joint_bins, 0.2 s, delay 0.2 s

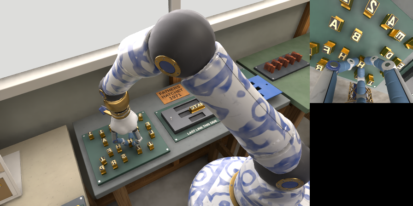R joints -32 34 -28 110 19 43 107, 486 58 28, -2 -5 -100, -41 -91 5, 16, tips 0 -15 146, 15 8 146, -14 7 146. Torso joints 528. Base. Camera 89 346 665, 49 -53 -69, -78 -63 -6

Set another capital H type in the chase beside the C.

132 118 123 138 123 125 120 2 128 128 128 128 128 128 128 128 128 128 128 128 128
